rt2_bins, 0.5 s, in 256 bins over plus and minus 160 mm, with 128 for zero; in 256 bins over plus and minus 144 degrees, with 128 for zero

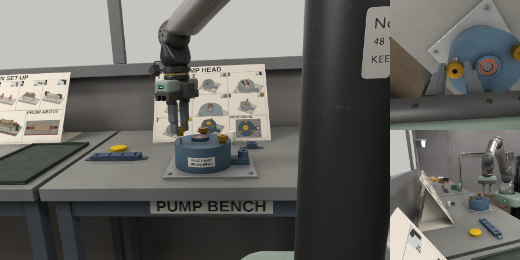R 463 325 119, 0 0 -100, 82 -58 0, 27. Camera -237 225 272, 97 9 -22, 8 -100 -4

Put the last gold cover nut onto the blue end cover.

0 128 128 113 128 128 128 255
